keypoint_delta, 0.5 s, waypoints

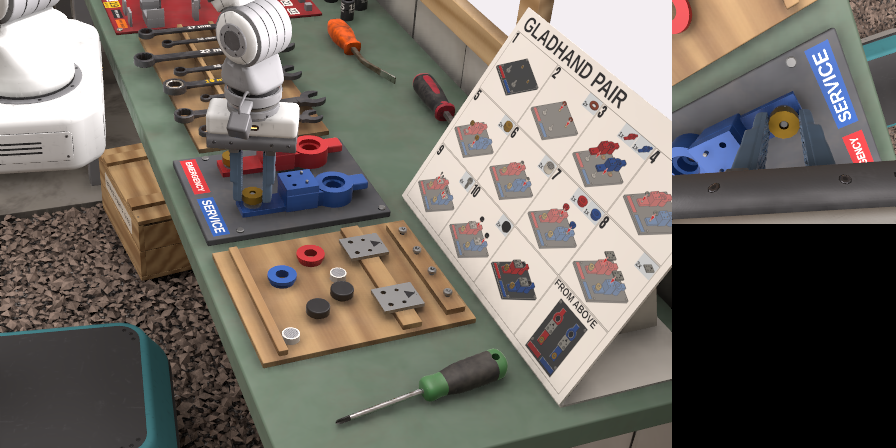R -68 733 1125, 0 100 0, -100 0 3, 27. Base. Camera 775, 3 57 82, 100 -5 0

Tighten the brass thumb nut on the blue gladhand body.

R499500499468501466533500538 B500500500
